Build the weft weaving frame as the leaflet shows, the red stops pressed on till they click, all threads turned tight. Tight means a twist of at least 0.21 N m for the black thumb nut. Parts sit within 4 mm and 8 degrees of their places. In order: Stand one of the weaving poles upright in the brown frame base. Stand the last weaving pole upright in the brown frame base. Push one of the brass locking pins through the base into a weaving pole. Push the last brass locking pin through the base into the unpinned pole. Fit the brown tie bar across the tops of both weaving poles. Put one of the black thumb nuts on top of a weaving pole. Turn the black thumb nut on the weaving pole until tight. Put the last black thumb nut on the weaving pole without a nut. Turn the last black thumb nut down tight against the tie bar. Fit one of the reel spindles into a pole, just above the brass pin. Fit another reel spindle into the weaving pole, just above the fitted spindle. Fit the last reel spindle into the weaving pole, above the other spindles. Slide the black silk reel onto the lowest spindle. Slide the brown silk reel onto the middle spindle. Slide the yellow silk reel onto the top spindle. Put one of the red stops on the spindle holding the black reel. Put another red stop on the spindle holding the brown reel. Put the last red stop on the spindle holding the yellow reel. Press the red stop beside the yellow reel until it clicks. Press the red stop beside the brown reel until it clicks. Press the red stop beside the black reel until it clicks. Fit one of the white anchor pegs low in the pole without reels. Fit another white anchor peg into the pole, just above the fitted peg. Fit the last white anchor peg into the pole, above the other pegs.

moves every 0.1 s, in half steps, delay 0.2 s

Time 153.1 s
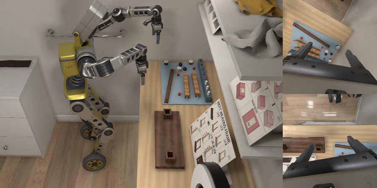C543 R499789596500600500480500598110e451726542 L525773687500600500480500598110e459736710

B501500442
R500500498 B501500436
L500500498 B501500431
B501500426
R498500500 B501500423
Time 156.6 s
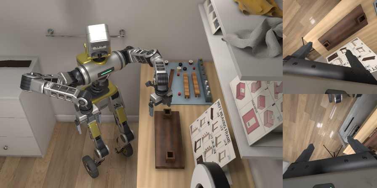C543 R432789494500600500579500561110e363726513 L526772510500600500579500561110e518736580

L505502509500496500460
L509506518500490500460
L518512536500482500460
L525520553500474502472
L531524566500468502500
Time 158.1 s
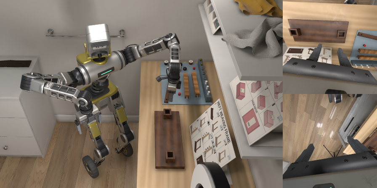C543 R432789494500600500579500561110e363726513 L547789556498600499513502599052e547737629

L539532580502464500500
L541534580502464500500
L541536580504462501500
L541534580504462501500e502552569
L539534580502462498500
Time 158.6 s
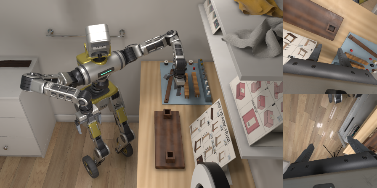C543 R432789494500600500579500561110e363726513 L556798576498600499480501598052e549743646

L538536582502462498500
L539534580504462501500
L539534580504464501500
L537534578502464498500
L531532577500462498500
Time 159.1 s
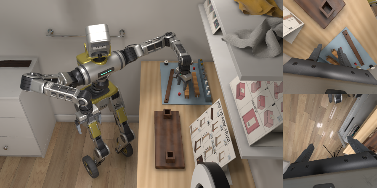C543 R432789494500600500579500561110e363726513 L567808598498600501446498584052e547758665

L527532576500462498500
L523532575500462498500
L521532575502462500500
L524532573502462500500
L523532575500462498500e465528537
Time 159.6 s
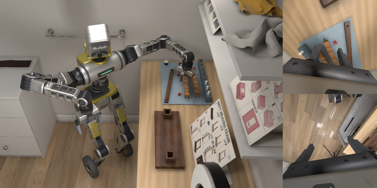C543 R432789494500600500579500561110e363726513 L575817622498600500418499557052e538775682

L523530575500464498500e464528534
L523530575500464498500
L522532571500464498500
L521536569500464498500
L518538558500470500500
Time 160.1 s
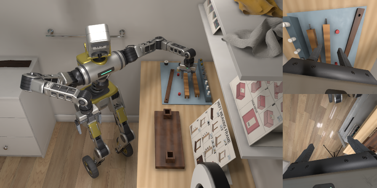C543 R432789494500600500579500561110e363726513 L581826643499600500403499524052e528782690

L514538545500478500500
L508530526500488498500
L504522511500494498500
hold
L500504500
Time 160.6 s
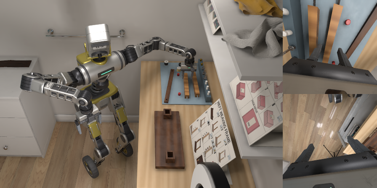C543 R432789494500600500579500561110e363726513 L584835653500600500400500506052e524785693

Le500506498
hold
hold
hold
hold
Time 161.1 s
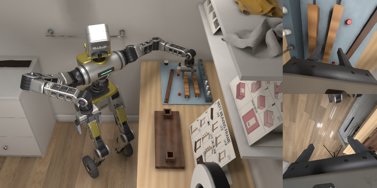C543 R432789494500600500579500561110e363726513 L584836653500600500400500506052e524785693

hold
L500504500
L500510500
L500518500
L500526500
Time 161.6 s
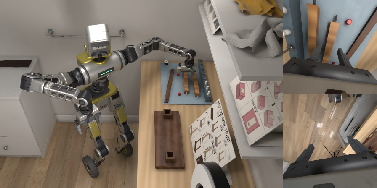C543 R432789494500600500579500561110e363726513 L584836653500600500400500506052e524785693

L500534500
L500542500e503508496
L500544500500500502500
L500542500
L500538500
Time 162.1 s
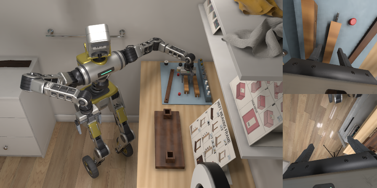C543 R432789494500600500579500561110e363727513 L584847653499600500400499506052e524786692

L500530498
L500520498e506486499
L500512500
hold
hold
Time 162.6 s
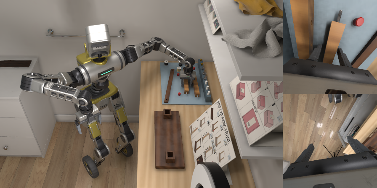C543 R432789494500600500579500561110e363727513 L584854653499600500400499506052e526784692

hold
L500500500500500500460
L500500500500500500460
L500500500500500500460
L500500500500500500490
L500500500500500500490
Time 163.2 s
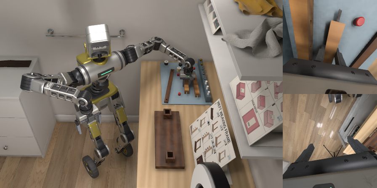C543 R432789494500600500579500561110e363727513 L584854653499600500400499506030e526784692

L500500500500500500490
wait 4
L500492500
L500482500
L500464500
L500446498
L497436491500500500500
L495434481496500499500e498500502
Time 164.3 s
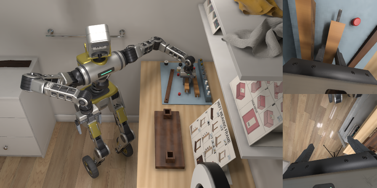C543 R432789494500600500579500561110e363727513 L584847653499600499400500505030e525783693

L491442460490500500500e503504496
L487452437484500501500e510502492
L483462414479500502500e514500488
L479468399475498502500
L476470394473498501500
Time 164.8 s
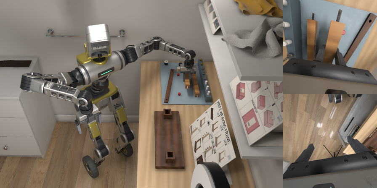C543 R432789494500600500579500561110e363726513 L581832639499599487400500505030e526784691

L474472392471500501500
L476472392472500499500
L476470392471498501500e522492481
L476470392471498501500e524484480
L476472392471500501500e526470478
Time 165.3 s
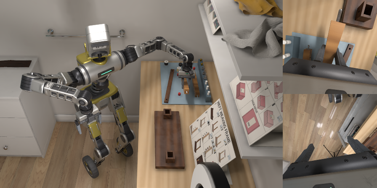C543 R432789494500600500579500561110e363727513 L575824609499592462400500504030e532781687

L474474392471500501500e526466476
L472474392471500501500e530466469
L472476392471500501500
L472476392471500501500
L472476392471500501500
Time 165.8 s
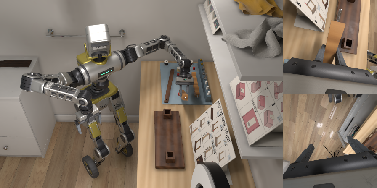C543 R432789494500600500579500561110e363726513 L568817579498579439400500503030e540772679

L472476394471500501500
L474476394471500501500
L474476394469500503500
L472476394469500501500
L472476396471498501500
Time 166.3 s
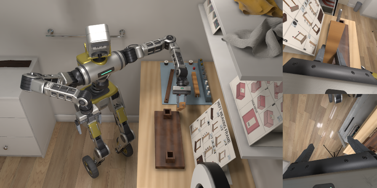C543 R432789494500600500579500561110e363726513 L561811549497559419400500504030e549764663

L471478398471498501500
L469480397471500501500e508454394
L471480398471500501500e502446387
L473476398472498499500e497474392
L473480398472498499500e498520406
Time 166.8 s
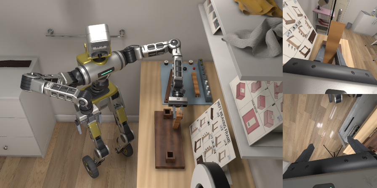C543 R432789494500600500579500561110e363726513 L553805520496535407400499504030e553755637

L473480398470498499500e497548414
L472482402471498501500e490552415
L472484406471498501500e483550414
L477492421476498500500
L484502440482498499500
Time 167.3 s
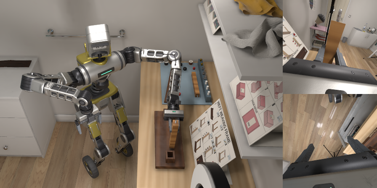C543 R432789494500600500579500561110e363726513 L545801493497510400400500503030e551764613

L490504464488498500500
L493508483491498503490
L497506491496500501490
L498502498498500500490
hold
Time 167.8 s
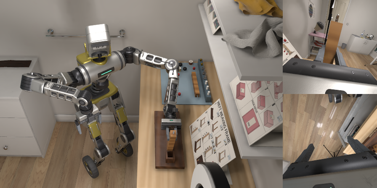C543 R432789494500600500579500561110e363726513 L542802484499502400400500501030e548770604

hold
hold
L500498498498500502500
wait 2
L498498498494500501500
L498498498490500500500
L500498498482500501500
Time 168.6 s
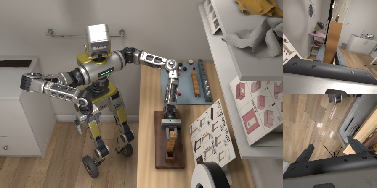C543 R432789494500600500579500561110e363726513 L542802484499501400400500501030e548771604

L500500498476500500500
L501502496472500499500
L501502496469500501500
L500504498473500501500
L500504498480500499500
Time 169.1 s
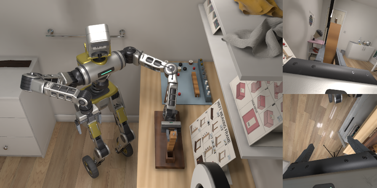C543 R432789494500600500579500561110e363726513 L543802483499480402400500501030e546779601

L498504498488500500500
L500506498
L500502500496500499500
hold
hold
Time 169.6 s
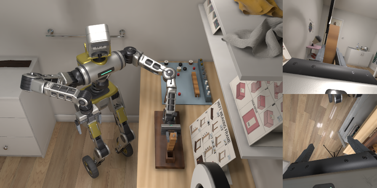C543 R432789494500600500579500561110e363726513 L543803483499472404400500501030e544783599

L500500498
hold
L500502500
hold
L500504500
L500506500
L500508500
L500508498
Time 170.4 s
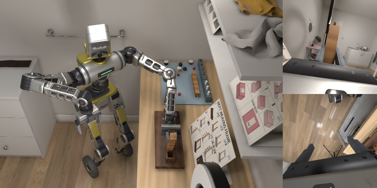C543 R432789494500600500579500561110e363726513 L543804484499472404400500501030e544784599

L500512498
L500518500
L500522500
L500526500
L502500500502500500500
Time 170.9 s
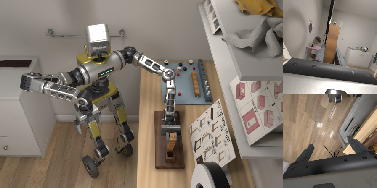C543 R432789494500600500579500561110e363726513 L543804483499470405400500501030e543785598

L500500502
hold
hold
hold
hold
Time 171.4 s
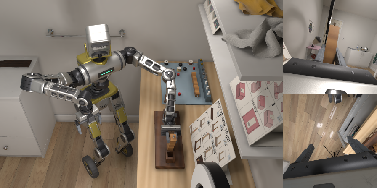C543 R432789494500600500579500561110e363727513 L543805483499471404400500501030e544785599

L500498502498500500500
L500498502494500499500
L502498500490500500500
L500500500486500500500
L500502500482498501500
